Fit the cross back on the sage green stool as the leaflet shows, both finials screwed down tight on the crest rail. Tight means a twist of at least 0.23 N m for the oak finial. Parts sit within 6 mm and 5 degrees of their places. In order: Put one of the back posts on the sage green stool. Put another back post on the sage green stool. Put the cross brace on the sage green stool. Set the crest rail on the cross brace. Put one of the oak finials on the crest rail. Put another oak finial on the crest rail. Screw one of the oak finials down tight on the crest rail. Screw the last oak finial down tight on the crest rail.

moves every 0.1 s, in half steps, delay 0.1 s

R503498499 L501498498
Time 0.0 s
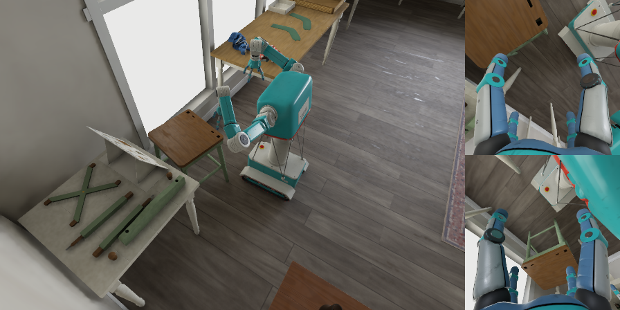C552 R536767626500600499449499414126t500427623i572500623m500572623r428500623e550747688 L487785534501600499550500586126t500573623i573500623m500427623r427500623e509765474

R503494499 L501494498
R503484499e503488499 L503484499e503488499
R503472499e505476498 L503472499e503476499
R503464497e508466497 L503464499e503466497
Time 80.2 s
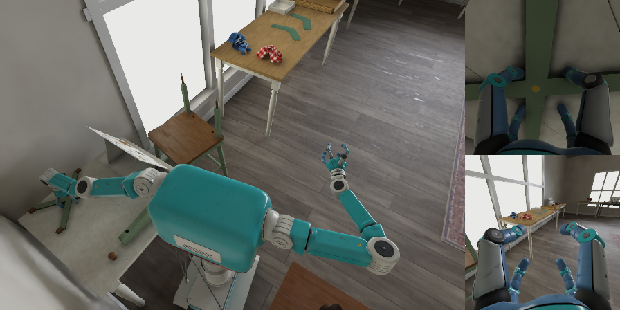C552 R618736438511499599571570492073t500457623i543500623m500543623r457500623e621723315 L276829422499600499549502587089t500550623i545500623m500448624r455500623e342758398

Li495500500r505500500
Li495500500r505500500
Li495500500r505500500
Li499500500r505500500
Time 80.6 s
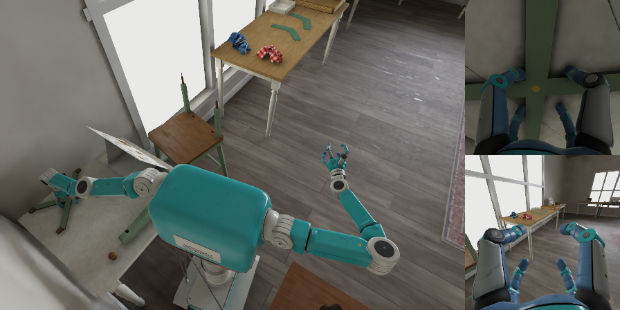C552 R618736438511499599571570492073t500457623i543500623m500543623r457500623e621723315 L276829422499600499549502587091t500552623i541500623m500448624r460500623e342758398

Li501500500r505500500
Li501500500r505500500
Lr505500500
Lr505500500
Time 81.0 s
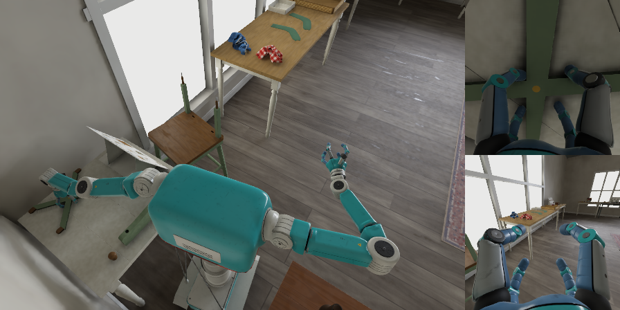C552 R618736438511499599571570492073t500457623i543500623m500543623r457500623e621723315 L276829422499600499549502587091t500552623i541500623m500448624r464500623e342758398

Lr505500500
Lr505500500
Lr505500500
Lr505500500
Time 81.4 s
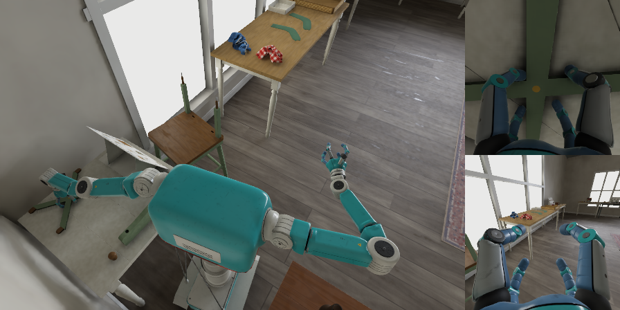C552 R618736438511499599571570492073t500457623i543500623m500543623r457500623e621723315 L276829422499600499549502587091t500552623i541500623m500448624r470500623e342758398

Lr504500500
Lr504500500
Lr504500500
Lr504500500
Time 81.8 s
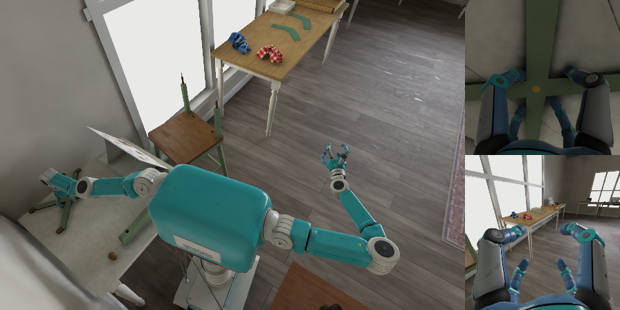C552 R618736438511499599571570492073t500457623i543500623m500543623r457500623e621723315 L276829422499600499549502587091t500552623i541500623m500448624r474500623e342758398

Lr504500500
Lr504500500
Lr504500500
Lr504500500
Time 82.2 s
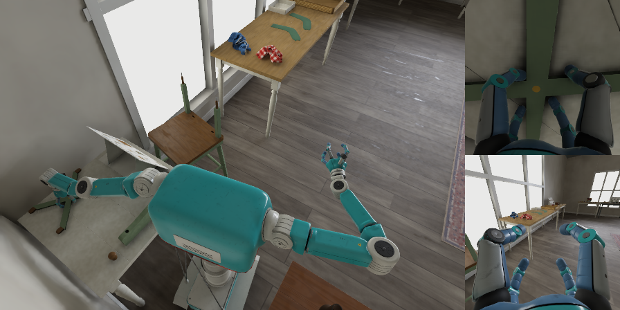C552 R618736438511499599571570492073t500457623i543500623m500543623r457500623e621723315 L276829422499600499549502587091t500552623i541500623m500448624r478500623e342758398

Lr505500500
hold
Lr505500500
Lr505500500
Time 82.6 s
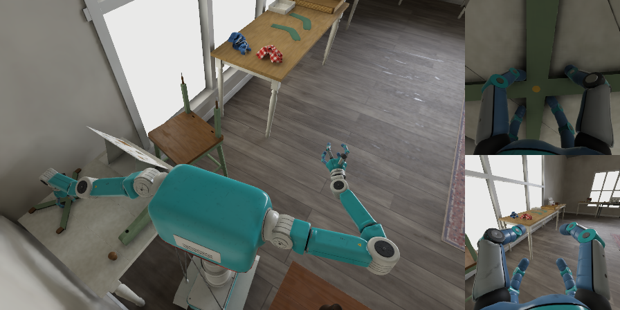C552 R618736438511499599571570492073t500457623i543500623m500543623r457500623e621723315 L276829422499600499549502587091t500552623i541500623m500448624r483500623e342758398

Lr505500500
Lr505500500
Lt500489499i486500497m500514499r512500493
Lt500476496i469500490m500532494r526500482
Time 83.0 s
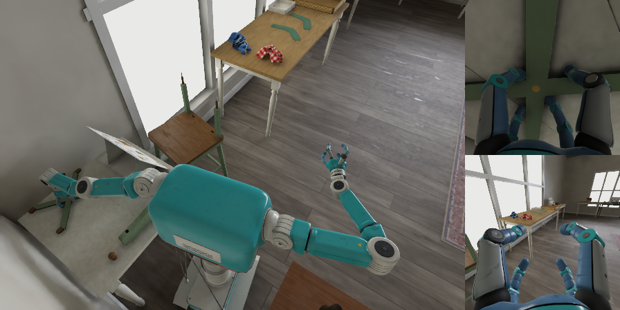C552 R618736438511499599571570492073t500457623i543500623m500543623r457500623e621723315 L276829422499600499549502587091t500552623i542500623m500448624r486500624e342758398

Lt500465491i456500479m500546485r535500468
Li458500480r537500467
Lt500475493i462500481m500536488r538500468
Lt500480494i466500482m499530489r541500466
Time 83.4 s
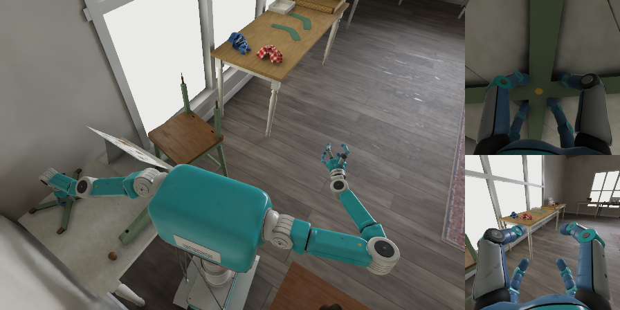C552 R618736438511499599571570492073t500457623i543500623m500543623r457500623e621723315 L276829422500600498549502587061t500537622i531500622m500463622r482500623e342758398

Li467500483m498529490
Lm497529490
L498490499m497529490
L501468498t500482495m496529490
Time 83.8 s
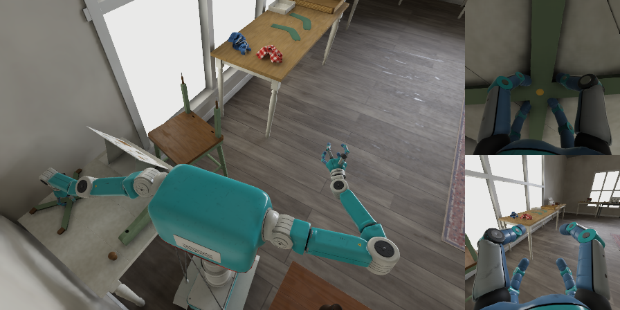C552 R618736438511499599571570492073t500457623i543500623m500543623r457500623e621723315 L277829422500600498549502587059t500536622i530500622m500464622r481500624e342758397

L504446498m495529489
L508426498502500501500m494528490r543500465
L511414502507500500500m493528489r543500464
R500498500 L511402504513498498500m492527490e496476449
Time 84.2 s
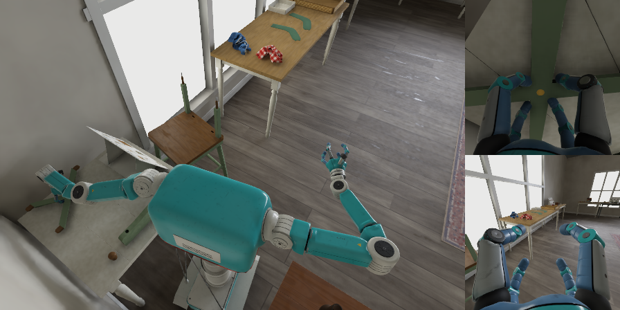C552 R618736438511499599571570492073t500457623i543500623m500543623r457500623e621723315 L278816422499600499549501587057t500535622i530500621m500465622r480500624e340754385

L513392505519494500500i469500484m492527489e498478450
L514380508528492500500m491527489e498478450
L514372511533492499500t499483494i470500485m491527489r544500463
L514370511534490497500t499483494i471500485m490527489
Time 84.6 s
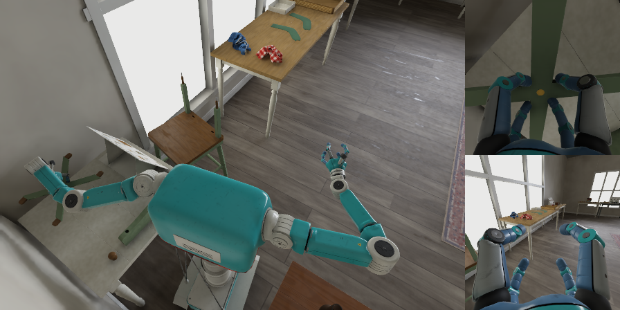C552 R618736438511499599571570492073t500457623i543500623m500543623r457500623e621723315 L281792424499599517545485588057t500535622i530500621m500465622r480500624e340749374

L516370512534490497500t499483494i471500486m490527489
L516370512536492498500t499483495i472500487m489527490e499482483
L516372512536492498500t499483495m489527489
L515374514534490497500t499483494i473500487m488527489r544500462
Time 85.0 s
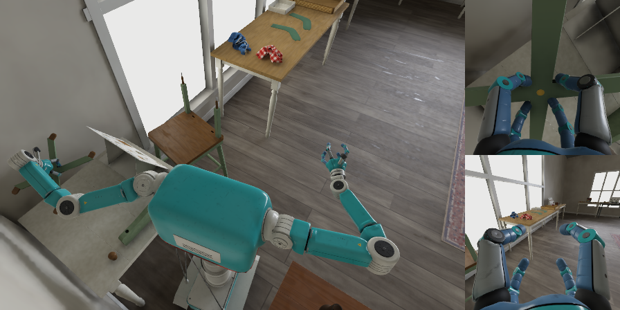C552 R618736438511499599571570492073t500457623i543500623m500543623r457500623e621723315 L284764427499590543538461584057t500535622i530500621m500465622r480500624e340744369

L515372514533490499500t499483495i473500488m488527489
L516372512535490500500t499483494i474500488m488527489e493474503
L516372512536492498500t499483495i475500489m487527489e493476512
L515374514534492497500t499483495m487527489e494472515
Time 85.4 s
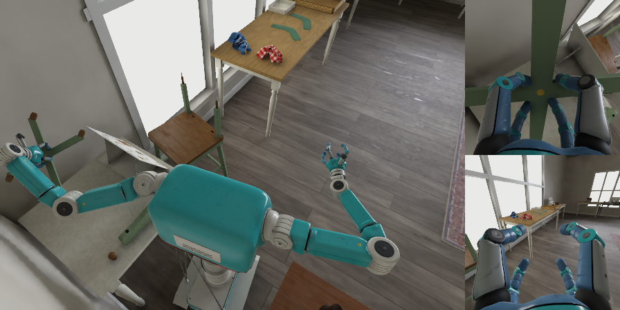C552 R618736438511499599571570492073t500457623i543500623m500543623r457500623e621723315 L288735431496576565532440573057t500535622i530500621m500465622r480500624e339739369

L514378511533490499500t499483495i476500490m486527489
L514384511531490500500t499483495m486527489r544500461
L513400510526492499500t499483494i477500490m485527488
L509426508522496499500t499483494m485527489
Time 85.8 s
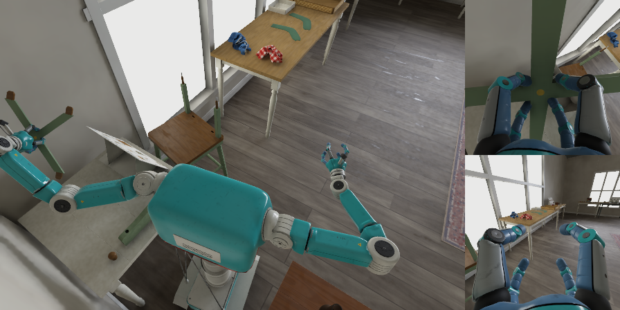C552 R618736438511499599571570492073t500457623i543500623m500543623r457500623e621723315 L291709434491559580526423559057t500535622i530500622m500465622r480500624e338732371

L504454505514498499500t499483495m485527489
L502478501t499483495m485527489
Lt499483495m485527489
Lt499483494m485527489
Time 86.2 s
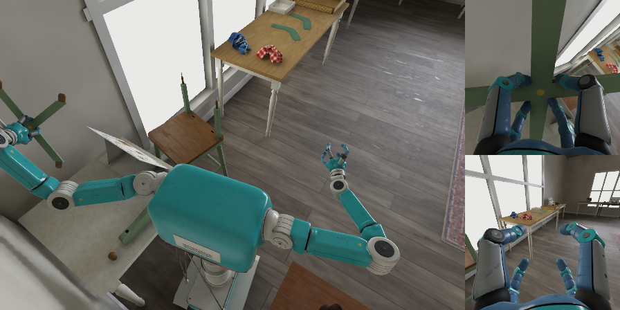C552 R618736438511499599571570492073t500457623i543500623m500543623r457500623e621723315 L292701435490552585525418552057t500535622i530500622m500465622r480500624e338730372

Lt499483494m485527489r544500460
Lt499483494m485527489
Lt499483495i477500491m485527489
Lt499483495m485527489 B504500499
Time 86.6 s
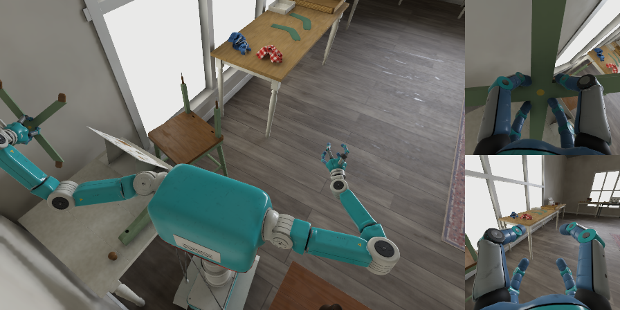C552 R618736438511499599571570492073t500457623i543500623m500543623r457500623e621723315 L292701435490552585525419552057t500535622i530500622m500465622r480500624e338730372

Lt499483495m485527489 B512500496
Lt499483494m485527489 B521500492
Lt499483494m485527489r544500459 B530500488
Lt499483494m485527489 B539500484
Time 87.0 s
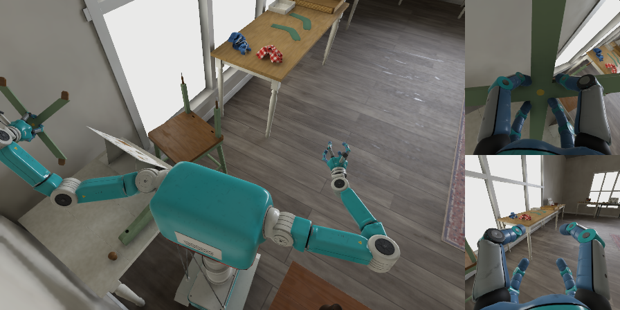C552 R622735442513499599571570491073t500457623i543500623m500543623r457500623e624723320 L295701443492552585526418552057t500535622i530500622m500465622r480500624e342730383

Lt499483495m485527489 B547500481
Lt499483495m485527489 B554500478
R502498501 L503496504t499483495m485527490 B559500476
Lt499483495m485527490 B564500474
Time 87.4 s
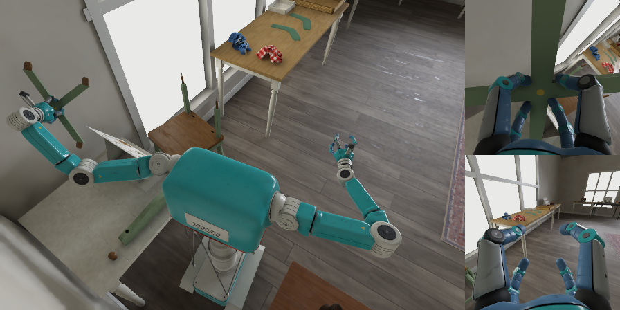C552 R635736455518499598571570488073t500457623i543500623m500543623r457500623e631723334 L309701473496552585528419551057t500535622i530500622m500465622r480500624e353730411

Lt499483495m485527490 B566499472
Lt499483494m485527489 B567499470
R501498498 Lt499483494m485527489r544500458 B566499471
Lt499483494m485527489 B565498472
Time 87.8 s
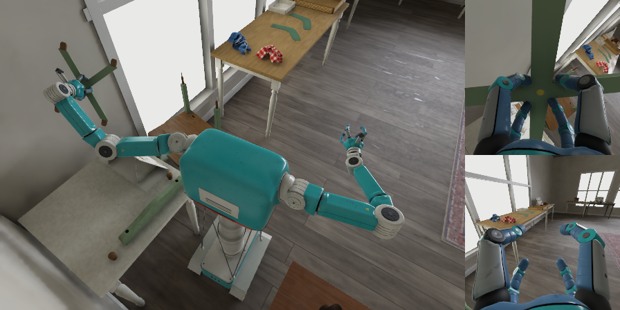C552 R652736471525499597570570483073t500457623i543500623m500543623r457500623e640723350 L329701512502552585532419549057t500535622i530500622m500465622r480500624e368730448

L500496500t499483494m485527489 B562498473
Lt499483494m485527489 B557498477
Lt499483494i477501491m485527489 B550497480
Lt499483495m485527490 B543497485
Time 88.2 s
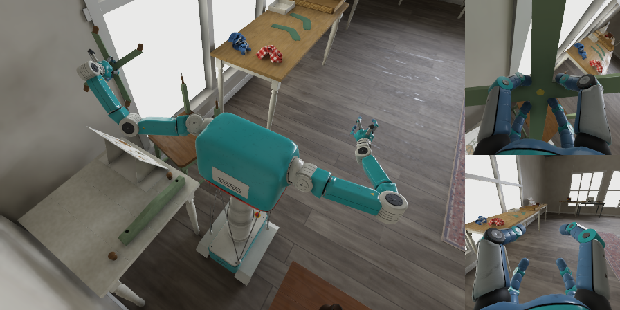C552 R670736482532499595568570477073t500457623i543500623m500543623r457500623e647723361 L351701549509552585536419546057t500535622i530500622m500465622r480500624e384730480

R498496499 L497496495t499483495m485527490 B534496494
Lt499483495m485527490 B525496498
Lt499483494i477501491m485526489 B516496504
Lt499483494i477501491m485526489
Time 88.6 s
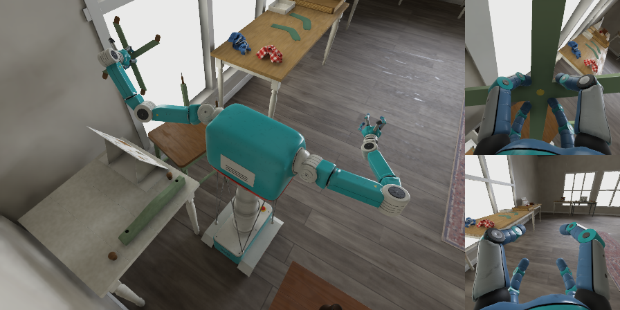C552 R680736487536499593567570474073t500457623i543500623m500543623r457500623e651723367 L364701568512552585538419545057t500535622i530500622m500465622r480500624e392730494

Lt499483494i477501491m485526489
Lt499483495m485526490
Lt499483495m485526490
Lt499483495m485526490
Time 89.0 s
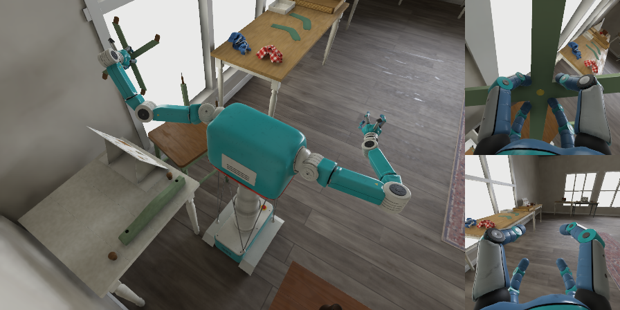C552 R679736489535499594567570475073t500457623i543500623m500543623r457500623e653723368 L362701566511552585537419545057t500535622i530500622m500465622r480500624e392730493

R502498501 Lt499483495i478501492m485526490
L501496498t499483495i478501492m485526490
Lt499483495i478501492m485526490
Lt499483494i477501491m485526490r544500457
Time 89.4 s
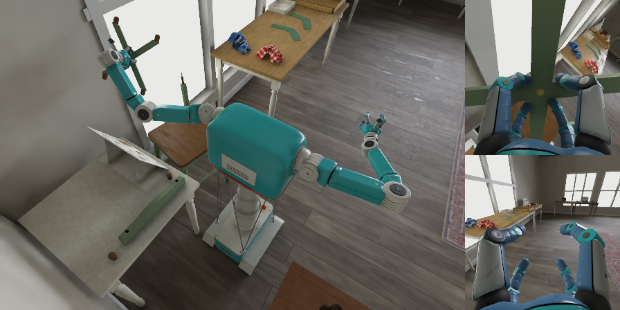C552 R679736489535499594567570475073t500457623i543500623m500543623r457500623e653723369 L362701565511552585537419545057t500535622i530500622m500465622r480500624e392730493

Lt499483494i477501491m485526490
L504500501t499483494i477501491m485526490 B500500500
L515514505503504497500t499483494i477501491m485526490
R500498500 L531530509504508493500t499483494i477501491m485526490
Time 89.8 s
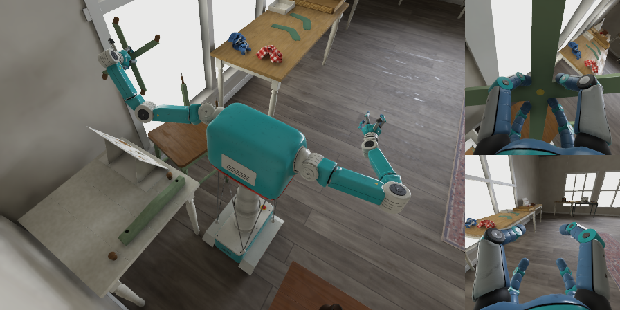C552 R679736489535499594567570475073t500457623i543500623m500543623r457500623e653723368 L363701565511552585537419545057t500535622i530500622m500465622r480500624e392730493

L547550516507512490500t499483494i478501491m485526490
L563564521508514488500t499483494i478501491m485526490
L572574524508516486500t499483494i478501491m485526490
L575580527511518485500t499483494i478501491m485526490
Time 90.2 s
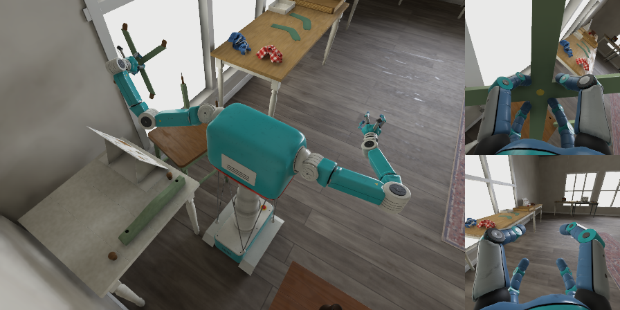C552 R679736489535499594567570475073t500457623i543500623m500543623r457500623e653723369 L375715570524546586534413537057t500535622i530500622m500465622r480500624e395750493

L577584528512520483500t499483495i478501492m485526490e538602518
L579584528510520482500t499483495i478501492m485526490e546600520
L579582528511520485500t499483495i478501492m485526490
L579582528511520485500t499483494i478501491m485526490
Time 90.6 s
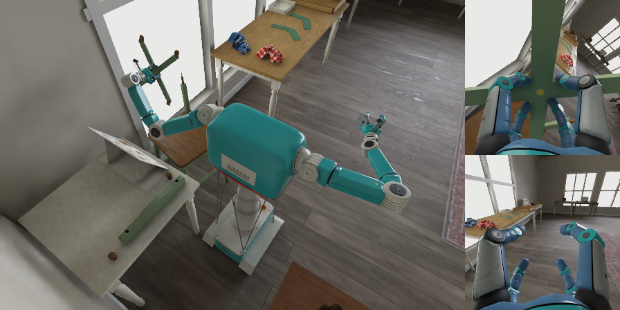C552 R679736489535499594567570475073t500457623i543500623m500543623r457500623e653723369 L393734576541534584526407525057t500535622i530500622m500465622r480500624e405772496

L579584528511520485500t499483494i478501491m485526490
L577584528509520484500t499483494i478501491m485526490
L577582528509518484500t499483494i478501491m485526490e574570516
L579582528511518485500t499483495i478501492m485526490
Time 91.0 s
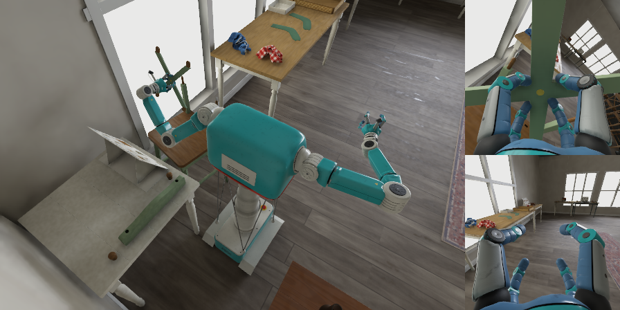C552 R679736489535499594567570475073t500457623i543500623m500543623r457500623e653723369 L411753582557522579517403514057t500535622i530500622m500465622r480500624e420790499

L581584529511518485500t499483495i478501492m485526490
L577584528509518484500t499483495i478501492m485526490
L570580525508518486500t499483494i478501491m485526490
L561576525508514488500t499483494i478501491m485526490e562528515
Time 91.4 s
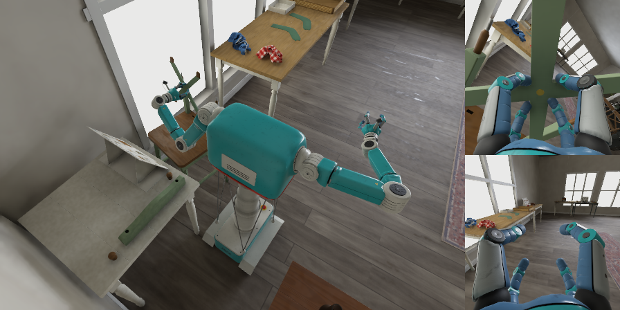C552 R679736489535499594567570475073t500457623i543500623m500543623r457500623e653723369 L430772588569508572506400505057t500535622i530500622m500465622r480500624e436800501

L548566521505510491500t499483494i478501491m485526490e550522513
L533558516504506495500t499483495i478501492m485526490e535514509
L521554515t499483495i478501492m485526490
L519554514500502500500t499483495i478501492m485526490
